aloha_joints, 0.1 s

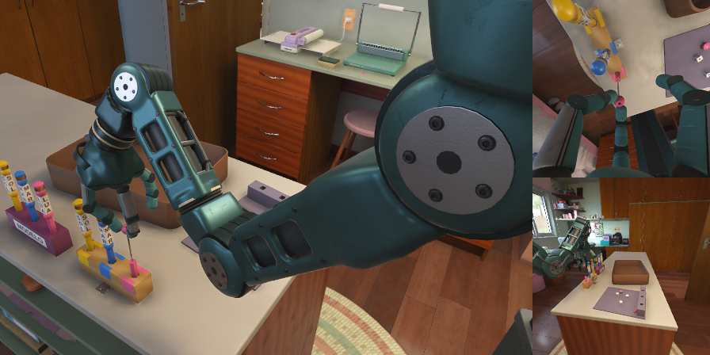R joints 29 33 102 30 -110 147, 495 -176 169, -10 1 -100, -92 -38 9, 50, tips 0 -16 152, 56 32 153, -16 9 153. Torso joints 672. Base. Camera 158 244 614, 20 -80 -56, -96 -28 6
[0.504, 0.576, 1.785, 0.523, -1.923, 2.561, 0.34, 0.000, -0.016, 0.152, 0.056, 0.032, 0.153, -0.016, 0.009, 0.153, 0.672, 0.000, 0.000, 0.000]

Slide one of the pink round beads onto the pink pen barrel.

[0.504, 0.573, 1.785, 0.523, -1.920, 2.560, 0.33, 0.000, -0.016, 0.153, 0.056, 0.032, 0.153, -0.016, 0.009, 0.153, 0.672, 0.000, 0.000, 0.000]
